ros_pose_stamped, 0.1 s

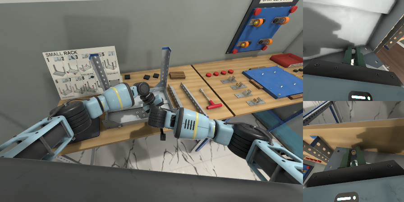R 492 -36 22, 51 -19 -84, -28 89 -37, 18. L 523 -26 23, -17 -58 -80, 24 -81 54, 12. Base. Head 5 49. Camera 143 7 575, 66 5 -75, 8 -100 0
right_pose: {position: {x: 0.4925, y: -0.0357, z: 0.0218}, orientation: {x: -0.185, y: 0.941, z: -0.149, w: 0.241}}
right_gripper: {position: 0.0180}
left_pose: {position: {x: 0.5227, y: -0.0262, z: 0.0226}, orientation: {x: 0.944, y: 0.090, z: -0.116, w: 0.296}}
left_gripper: {position: 0.0118}
base: {forward: 0.0000, left: 0.0000, turn_left: 0.000}
head: {pan: 0.081, tilt: 0.850}

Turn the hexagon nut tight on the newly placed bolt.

right_pose: {position: {x: 0.4921, y: -0.0353, z: 0.0230}, orientation: {x: -0.197, y: 0.924, z: -0.215, w: 0.247}}
left_pose: {position: {x: 0.5194, y: -0.0284, z: 0.0218}, orientation: {x: 0.943, y: 0.087, z: -0.120, w: 0.296}}
left_gripper: {position: 0.0024}
base: {forward: 0.0000, left: 0.0001, turn_left: 0.000}
head: {pan: 0.082, tilt: 0.850}
